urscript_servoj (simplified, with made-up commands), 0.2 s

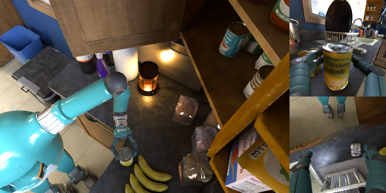R joints 120 35 -61 98 110 -104 4, 371 34 174, 0 0 -100, 0 100 0, 126, tips 0 -75 146, 12 74 147, -12 74 147. L joints 150 85 138 128 -101 -94 -98, 338 383 76, 86 -52 0, -52 -86 0, 61, tips 0 39 145, 12 -39 147, -12 -39 147. Torso joints 449. Camera 584 276 1025, -39 35 -85, 66 75 1
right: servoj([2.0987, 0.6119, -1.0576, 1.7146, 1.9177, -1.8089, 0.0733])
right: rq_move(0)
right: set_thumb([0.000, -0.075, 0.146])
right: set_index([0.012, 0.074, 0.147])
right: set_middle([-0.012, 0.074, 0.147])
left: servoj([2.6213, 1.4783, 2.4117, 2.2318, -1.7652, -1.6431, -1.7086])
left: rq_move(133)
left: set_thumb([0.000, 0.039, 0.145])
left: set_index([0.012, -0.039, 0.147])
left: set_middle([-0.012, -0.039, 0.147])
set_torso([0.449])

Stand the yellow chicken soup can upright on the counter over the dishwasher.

left: servoj([2.6087, 1.4985, 2.4321, 2.2226, -1.7700, -1.6269, -1.7135])
left: rq_move(163)
left: set_thumb([0.000, 0.014, 0.139])
left: set_index([0.012, -0.017, 0.143])
left: set_middle([-0.012, -0.018, 0.143])
